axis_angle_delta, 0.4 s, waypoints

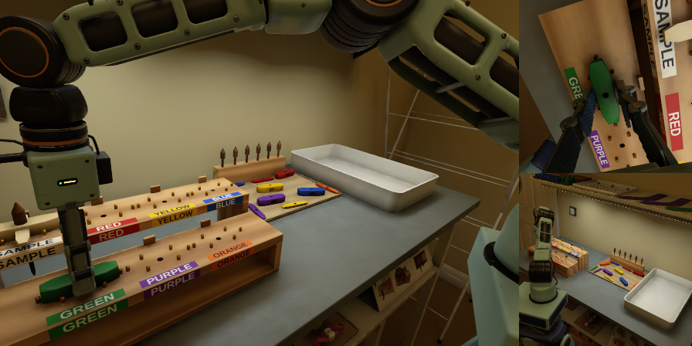R 589 341 122, 0 0 -100, 94 -35 0, 32. Base. Camera 224 499 409, 46 -81 -36, -85 -52 7

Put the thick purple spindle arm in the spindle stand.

position: 0.0 -0.2 1.3; gripper: 3.6
